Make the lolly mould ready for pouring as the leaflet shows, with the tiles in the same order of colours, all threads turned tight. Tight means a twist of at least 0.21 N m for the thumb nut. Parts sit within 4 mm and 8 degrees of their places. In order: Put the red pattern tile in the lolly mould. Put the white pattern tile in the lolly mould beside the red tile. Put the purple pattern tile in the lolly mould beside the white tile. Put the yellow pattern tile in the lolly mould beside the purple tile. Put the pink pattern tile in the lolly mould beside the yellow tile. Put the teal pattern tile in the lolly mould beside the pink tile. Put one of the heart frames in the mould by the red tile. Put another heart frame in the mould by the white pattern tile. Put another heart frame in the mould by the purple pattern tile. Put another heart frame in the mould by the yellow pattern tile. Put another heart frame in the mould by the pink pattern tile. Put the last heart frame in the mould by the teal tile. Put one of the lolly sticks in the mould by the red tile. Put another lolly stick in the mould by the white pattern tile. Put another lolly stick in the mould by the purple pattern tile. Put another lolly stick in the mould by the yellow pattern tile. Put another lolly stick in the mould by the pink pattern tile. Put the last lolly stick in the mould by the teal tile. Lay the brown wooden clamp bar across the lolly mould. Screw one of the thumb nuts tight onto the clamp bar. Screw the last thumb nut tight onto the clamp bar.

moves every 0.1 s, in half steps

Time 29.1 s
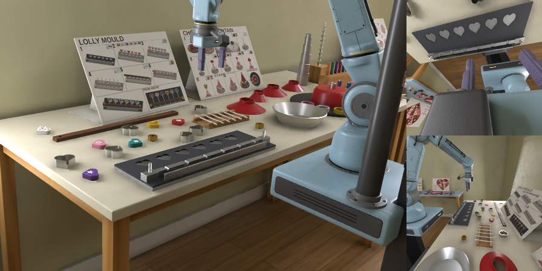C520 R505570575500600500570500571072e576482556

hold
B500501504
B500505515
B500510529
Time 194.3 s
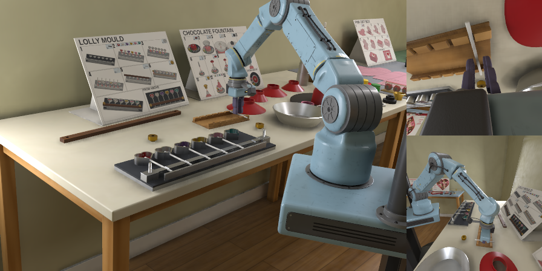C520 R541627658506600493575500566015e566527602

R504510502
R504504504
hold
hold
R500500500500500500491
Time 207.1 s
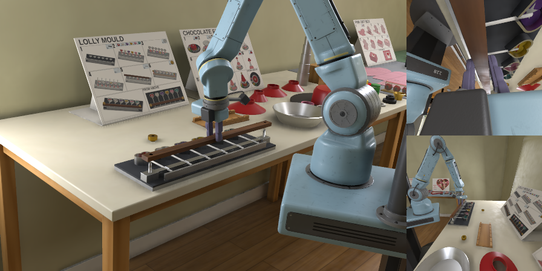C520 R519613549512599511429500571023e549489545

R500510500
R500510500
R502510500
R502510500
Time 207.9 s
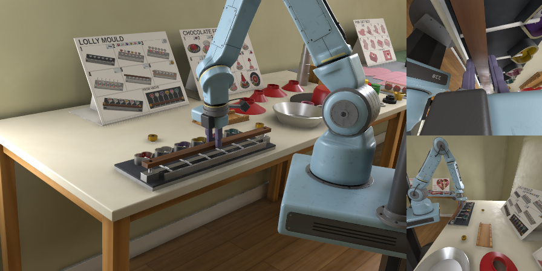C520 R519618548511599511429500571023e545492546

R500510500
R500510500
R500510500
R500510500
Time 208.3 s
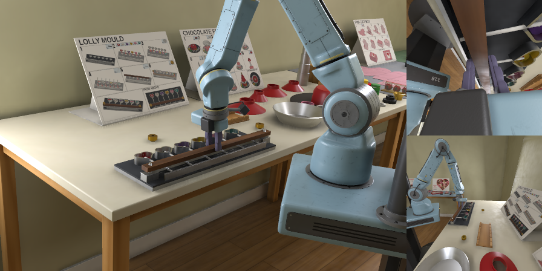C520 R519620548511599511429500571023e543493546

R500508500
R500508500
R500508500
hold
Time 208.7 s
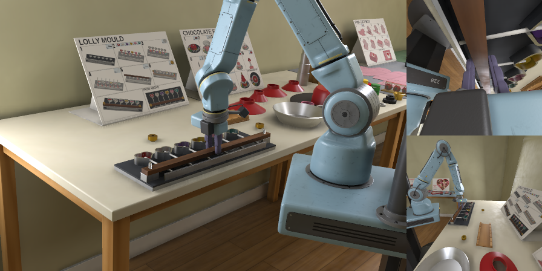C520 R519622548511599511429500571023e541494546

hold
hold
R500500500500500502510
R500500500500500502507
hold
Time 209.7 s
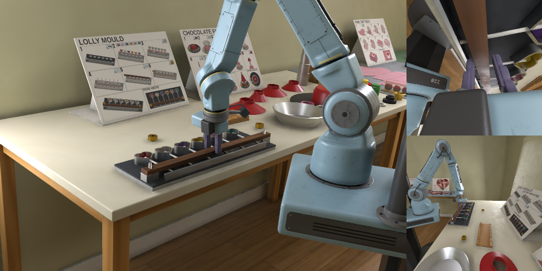C520 R519621548510599511429499571030e541494545

R502476498
R496464504
R471466525498500500500
R442474550496498502510
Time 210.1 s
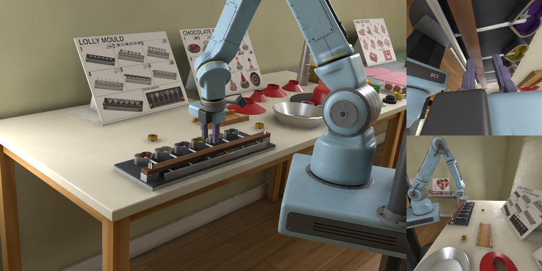C520 R515614552510599511429500571030e547491547

R422486567493494505500
R413494574493492507500
R408500578493494507500
R406502580491494507500
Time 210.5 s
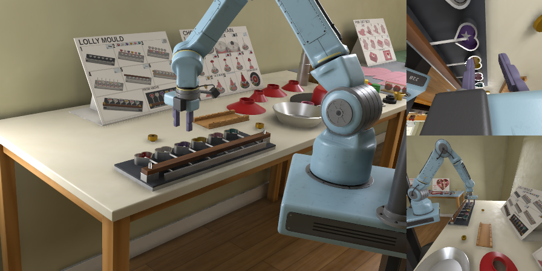C520 R498613566506600506426500567040e545497560

R406508580491492507500
R411518576493492507500
R429530560495494505500e472566553
R446540546497498506500
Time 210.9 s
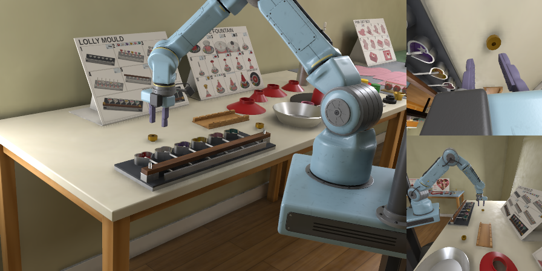C520 R478618582501600500423501563040e539511573

R468538529498498504500
R487528511
R498516502
hold
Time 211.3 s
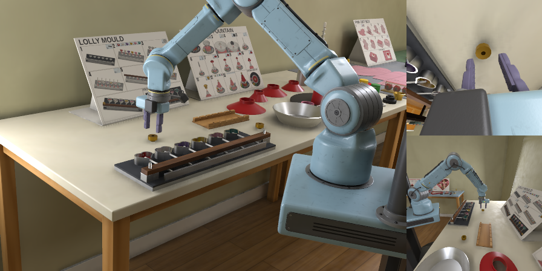C520 R475623585500600499422500563040e536518576

R500500498
hold
hold
hold
R500514500
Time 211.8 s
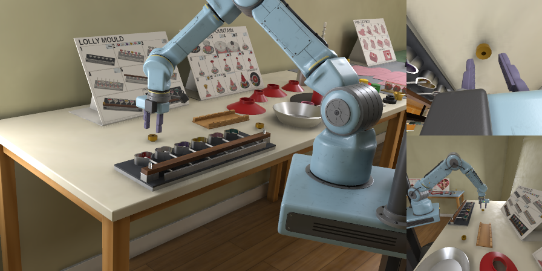C520 R475623585500600500422500563040e536518576

R498526500502502500500
R498528502
R498522502
R498514504
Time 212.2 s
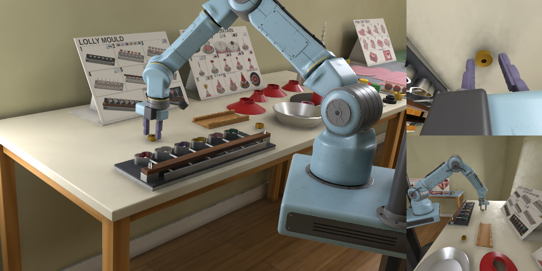C520 R475628585500600500423500563040e533521577

R496508502
R498504502
hold
hold
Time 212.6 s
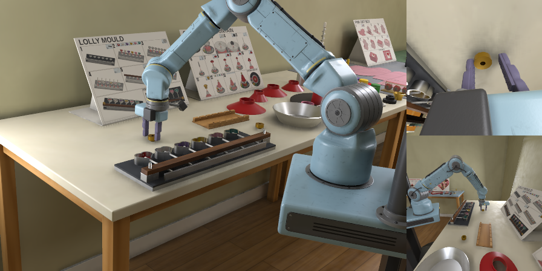C520 R474629585500600500423499563040e533522577

R500500500500500500483
hold
hold
hold
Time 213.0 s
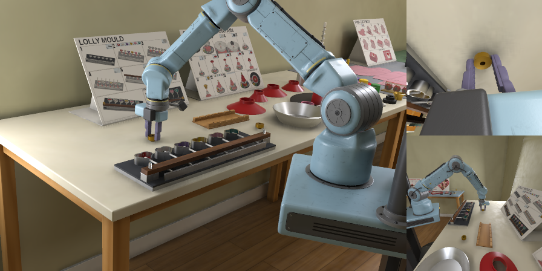C520 R474629585500600500423499563027e533522577

hold
R500500500500500500493
hold
hold
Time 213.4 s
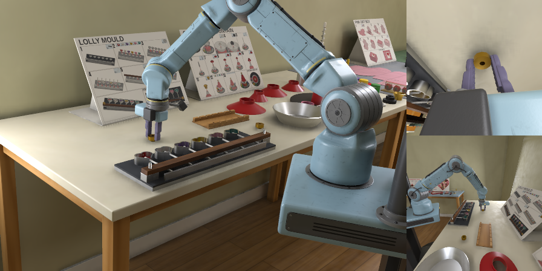C520 R474629585500600500423499563027e533522577

R500482500500500500504
R500462498500496500500
R501438492500478500500
R500422484500456500500
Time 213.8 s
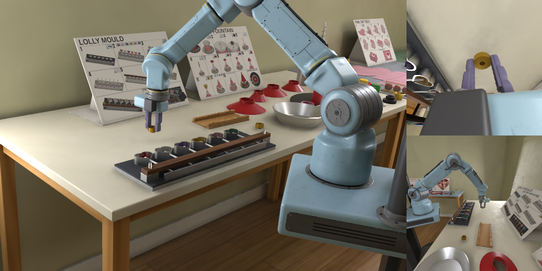C520 R474619584500600500416499554027e536517576

R500418462500438500500
R503428440498428498500
R503446422498422498500
R502464414500418500500
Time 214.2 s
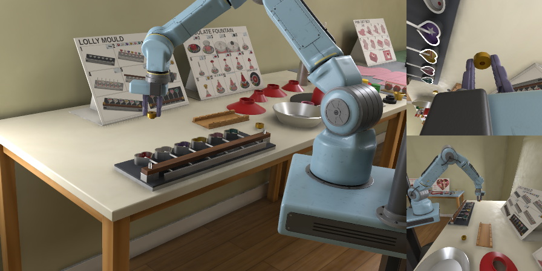C520 R475605570500600500400500500027e542508571

R501482409500414500500
R501492409500416500500
R501498409498416500500e489500491
R503500408498416500500e485504490
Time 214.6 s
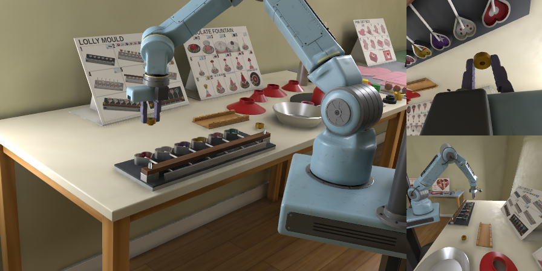C520 R475603552500600500416500446027e541506567

R503502410500418500500e482504486
R503500406500418500500
R501502402500420500500
R501508403498428500500
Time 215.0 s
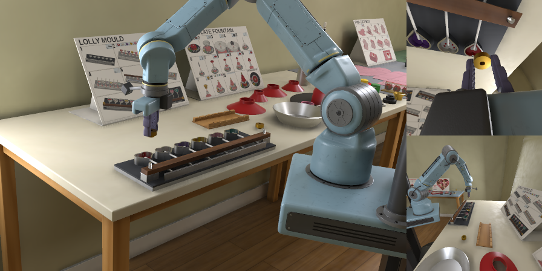C520 R476604529500600500470500405027e536507563

R502514412498438500500
R503518426500454500500
R501518454500476500500
R501520476
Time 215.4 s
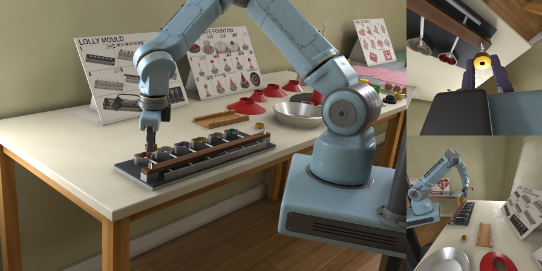C520 R477608515500600500499500400027e529509557

R499512494
R500504498500500500500
hold
hold
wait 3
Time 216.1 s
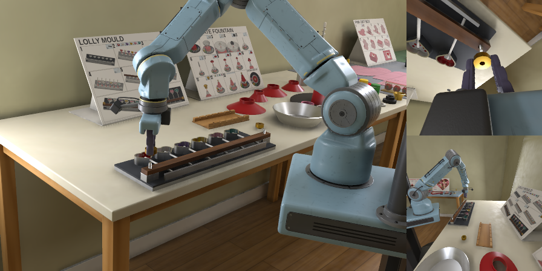C520 R477609515500600500499500400027e528510557

R498502500
R498506498
R498510498
R500512498
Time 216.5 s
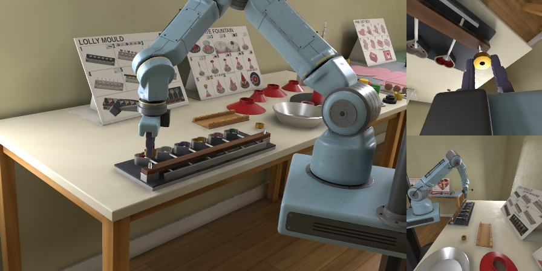C520 R477610514500600500499500400027e527511556

R500512500498500500500
R500510500
R500510500500504500500
R502510500500510500500
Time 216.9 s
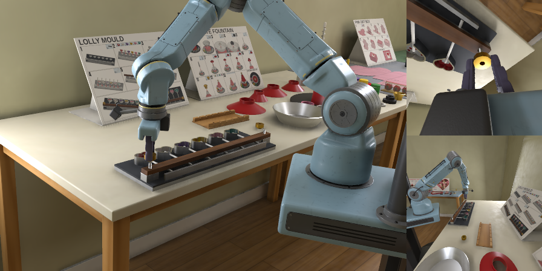C520 R477613514500600499497499400027e526512557

R504508500500520500500
R504506500500530500500
R504504498500536500500
R504504498500536500500e501496494
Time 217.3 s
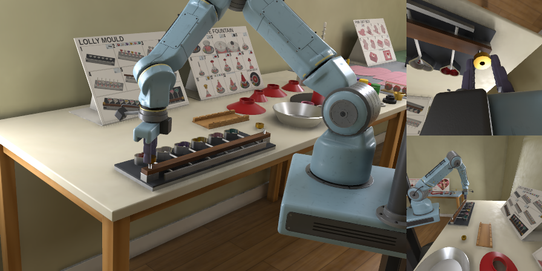C520 R477615514500600499477499403027e526512555

R504502498500536502500
R504504498500536500500
R504504498500536500500
R502506498502536500500
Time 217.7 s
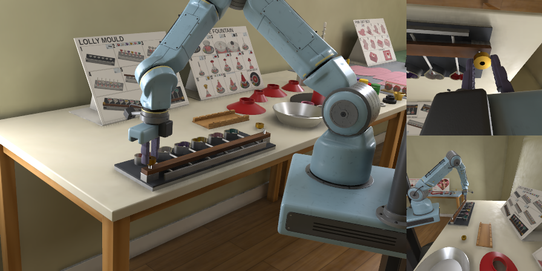C520 R478616514500600499448499414027e526511554

R502506496502534500500
R502508496500530500500
R502506498500522500500
hold
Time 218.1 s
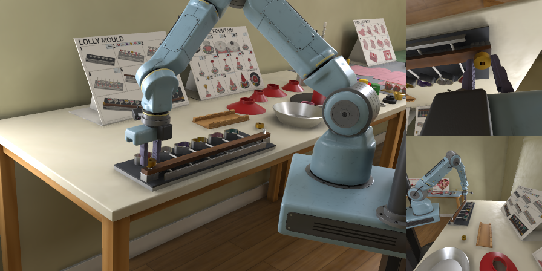C520 R479617514500600500432500426027e525510551

R498500500500494500500
hold
hold
hold
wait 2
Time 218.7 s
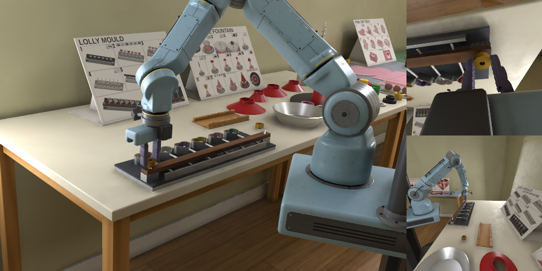C520 R479617514500600500435500424027e525510551

R500500496500526502500
R503500494500554502500
R503500490500578500500e501476454
R503500488500596500500
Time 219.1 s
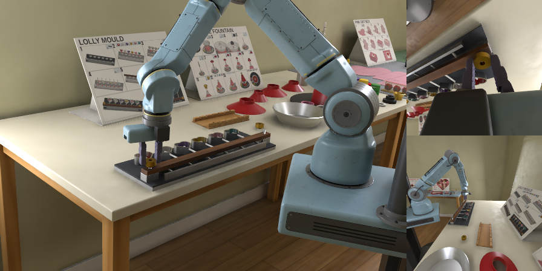C520 R480617513500600500408500461027e526507546

R501500488500606500500
R499500488500608500500
R495500487502610500500
R493500487502610500500
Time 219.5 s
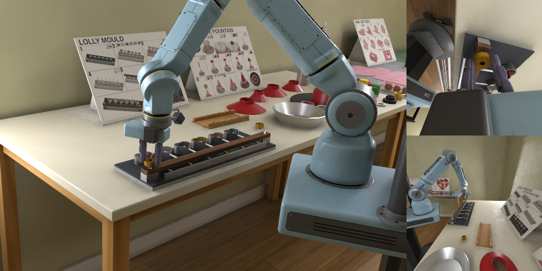C520 R480617510500600500405500532027e526503536

R491500489500610500500
R489500491500612500500
R487500494502610500500
R486500496502608500500
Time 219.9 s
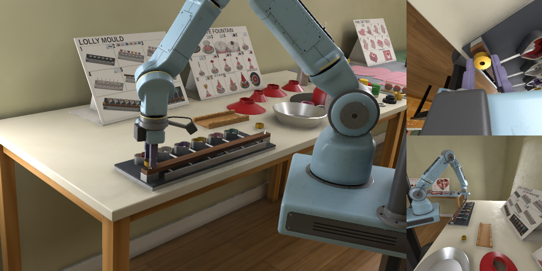C520 R478617508500600500460500592027e526502526

R486500498500610500500
R486500502500610500500
R487500505502612500500
R487500507502610500500
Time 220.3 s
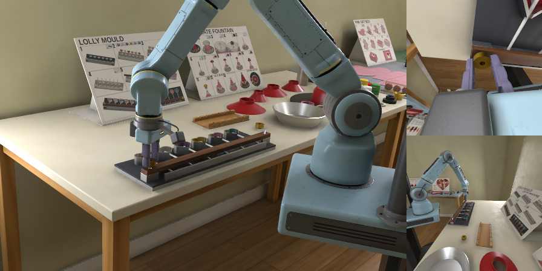C520 R476617508500600500542500591027e525502517

R491500509500608500500
R491500511500610500500
R494500513500608498500
R496500514500608498500e499504472
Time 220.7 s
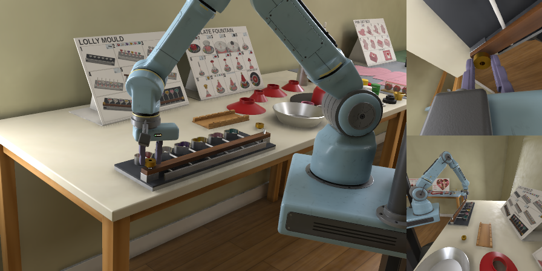C520 R474617510500600499598500520027e525502510

R498500514500610498500e501504472
R502500514500610500500e500504468
R505500513500610498500e500504464
R507500511500610498500e500506462
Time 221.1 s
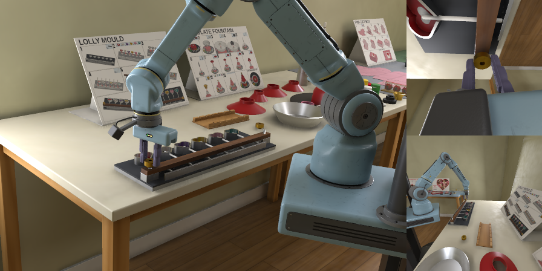C520 R474617513500600499581499441027e525503503

R509500509500610500500
R509500507500610500500
R510500503500606498500
R510500501500608500500
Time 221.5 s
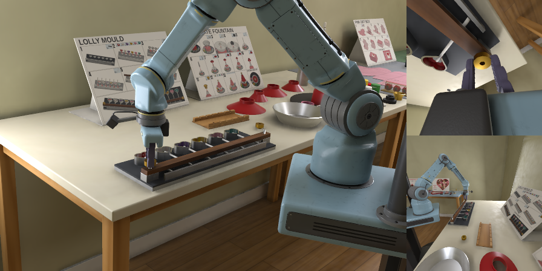C520 R476617514500600500510500401027e526505493

R510500499500610500500
R510500497500608500500
R507500495500588500500e505526442
R505500495500566500500e502536434
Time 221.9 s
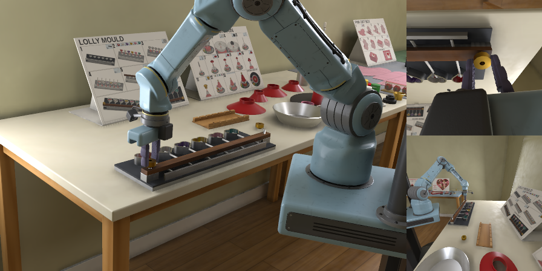C520 R479617514500600500446500416027e528509481

R500500496500538500500
R498500498500514500510
hold
hold
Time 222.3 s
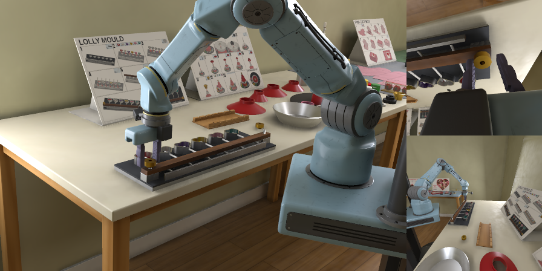C520 R479617514500600500431500427037e528512475

hold
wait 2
R498500500500492500500e501504494
R500500504500482502500e499506494
R497500506500454502500
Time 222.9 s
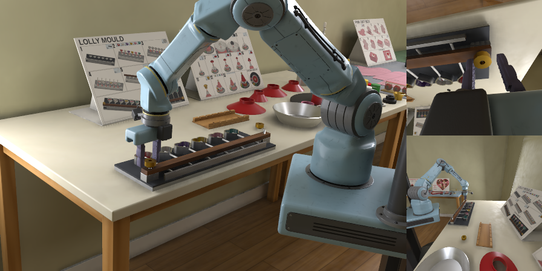C520 R479617514499600500436499423037e528513474

R493502507500426500500e495488530
R489500507500406500500
R487500505500396500500
R484500502500392500500
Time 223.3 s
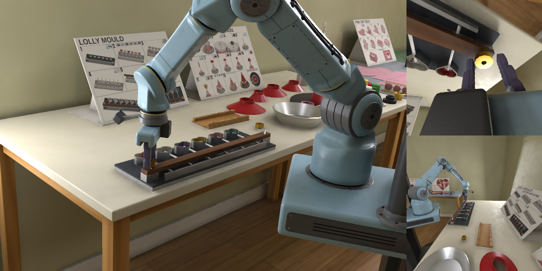C520 R477617515499600499497499400037e527509483

R484500496500390500500
R487500492500392500500
R487500490500388500500
R489500489500388500500
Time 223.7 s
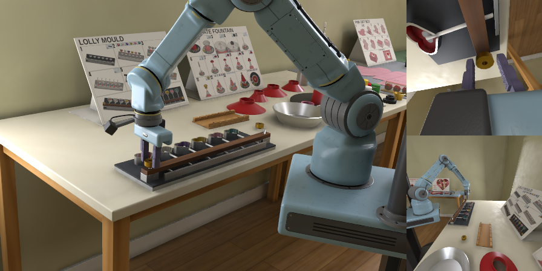C520 R474617514500600499565500424037e525506493

R491498487500390500500
R496500485500392500500
R500500484500390500500
R504500484500392500500
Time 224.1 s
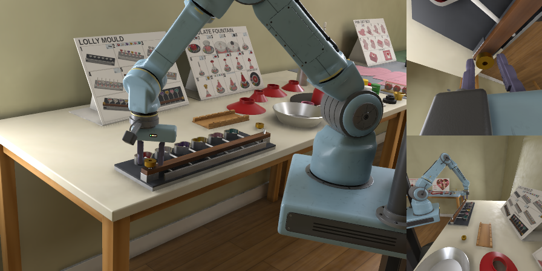C520 R473617511500600500600500510037e525504501

R506500485500392500500
R508500485500390500500
R512500487500390500500
R513500491502390500500
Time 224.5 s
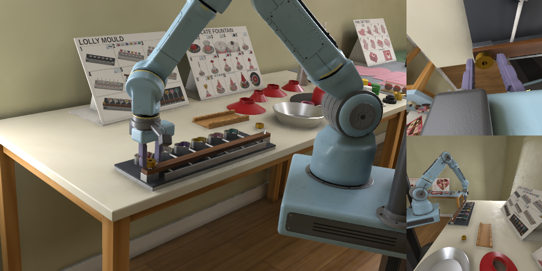C520 R474617508500600500560500580037e526502509

R515500494500390500500
R517500496500388500500
R516500502500392500500
R516500504500392500500
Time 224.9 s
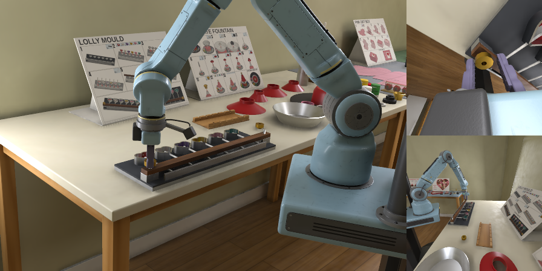C520 R478617507500600501480499598037e526501517

R515500508500390500500
R513500510500390500500
R511500511500390500500
R506500515500390500500
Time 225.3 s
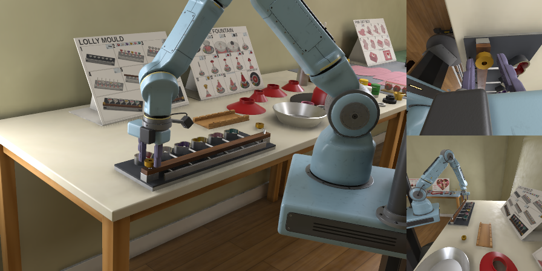C520 R480617509500600501413499549037e527501527

R504500517500390500500
R500502516498388500500
R498502516498392500500
R494500515500394500500
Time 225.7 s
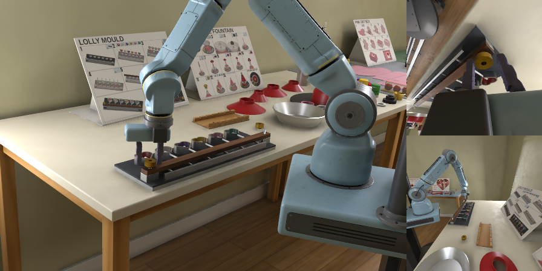C520 R481617512499600500402499479037e527503538

R492500513500392500500
R489500511500398500500
R487500509500400500500e494528554
R489500505500406500500e491534557
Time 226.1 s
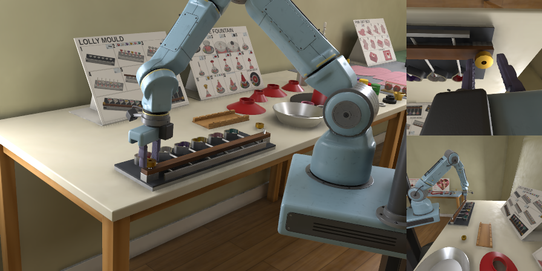C520 R478617515499600500456500410037e526508548

R489502505498416500500
R490500499500438500500
R495500495500466500500
R499500494500486498500
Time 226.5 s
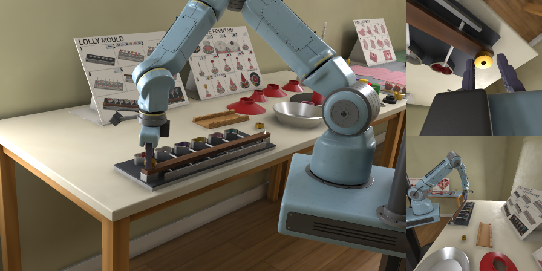C520 R476617515499600499502499400037e524512554

hold
R500500498500500500500
hold
R500500500500500500485
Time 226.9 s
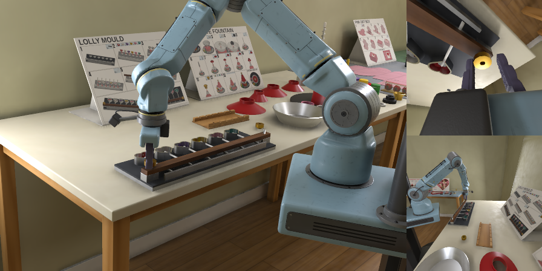C520 R476617515500600500504500400037e524512554

hold
hold
hold
hold
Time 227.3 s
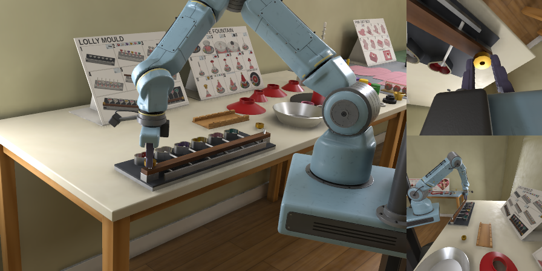C520 R476617515500600500504500400027e524512553

R502500500500516500493
R504500498500540500500
R508500497500566500504e506478466
R509500495500590500500e508470453
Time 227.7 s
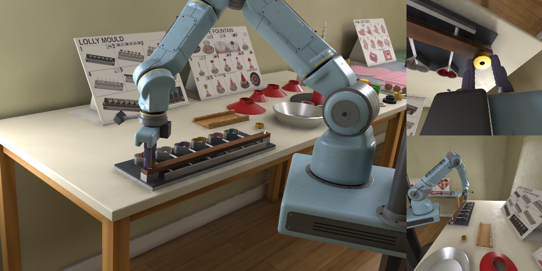C520 R477617514500600500475500403027e525510550

R509500493500600500500
R509500491500604500500
R507500491500602500500
R505500489500606500500
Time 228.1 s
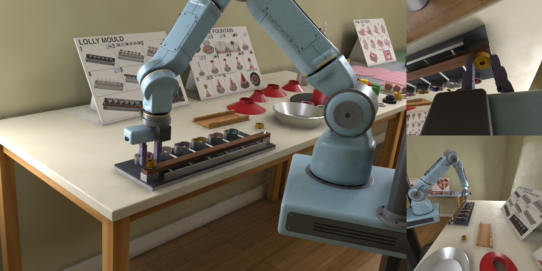C520 R480617513500600500414500448027e526505541

R502500486500608500500
R500500486502608500500
R495500487502608500500
R493500487500608500500
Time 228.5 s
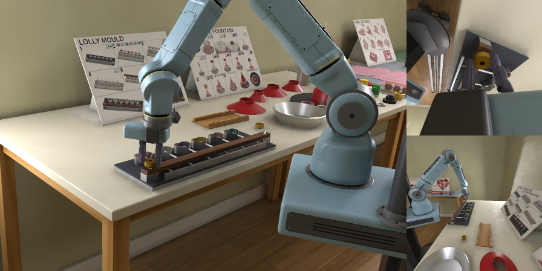C520 R480617511500600500402500518027e526502531

R491500489500608500500
R489500491500606500500
R487500492500610500500
R486500496500608500500
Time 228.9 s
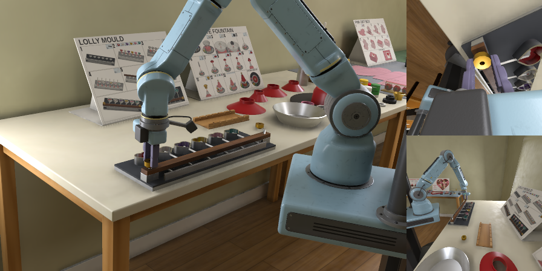C520 R479617508500600500456500590027e526501521

R486500498502608500500
R486500500502610500500
R485500504500606500500
R487500507500608500500
